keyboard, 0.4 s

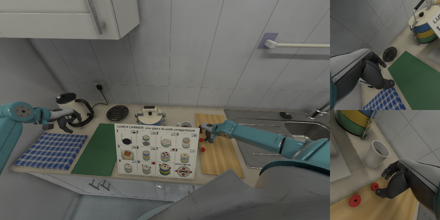R 247 653 421, -1 100 0, -37 0 93, 42, tips 15 19 124, 24 76 126, 7 75 126. L -442 460 354, 0 100 0, -16 0 -99, 30, tips 15 -16 124, 15 -78 125, 6 -44 74. Base. Head -26 45. Camera 722, 0 70 71, 100 0 0

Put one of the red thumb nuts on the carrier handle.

R> d1 f11 s2
